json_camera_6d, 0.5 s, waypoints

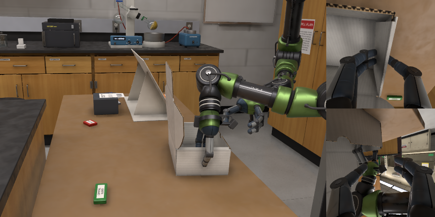R 231 49 988, -50 53 -68, 85 18 -49, 61, tips 0 -39 146, 12 39 147, -12 38 146. L 119 150 946, -9 95 29, 8 30 -95, 15, tips 0 16 143, 12 -15 145, -12 -15 145. Base. Camera 464, 3 -96 -29
{"right": {"position": [0.231, 0.049, 0.988], "rotation": [0.141, 0.826, 0.545, 0.852, 0.179, -0.492], "gripper": 0.061, "thumb": [0.000, -0.039, 0.146], "index": [0.012, 0.039, 0.147], "middle": [-0.012, 0.038, 0.146]}, "left": {"position": [0.119, 0.150, 0.946], "rotation": [0.992, 0.063, 0.105, 0.082, 0.296, -0.952], "gripper": 0.015, "thumb": [0.000, 0.016, 0.143], "index": [0.012, -0.015, 0.145], "middle": [-0.012, -0.015, 0.145]}, "base": [0.000, 0.000, 0.000]}

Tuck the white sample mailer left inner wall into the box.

{"right": {"position": [0.249, 0.052, 0.982], "rotation": [0.117, 0.836, 0.536, 0.888, 0.153, -0.433], "gripper": 0.060, "thumb": [0.000, -0.038, 0.146], "index": [0.012, 0.038, 0.147], "middle": [-0.012, 0.039, 0.147]}, "left": {"position": [0.119, 0.155, 0.948], "rotation": [0.993, 0.060, 0.104, 0.082, 0.297, -0.951], "gripper": 0.000, "thumb": [0.000, 0.002, 0.138], "index": [0.012, -0.005, 0.142], "middle": [-0.012, -0.003, 0.142]}, "base": [0.000, 0.000, 0.000]}
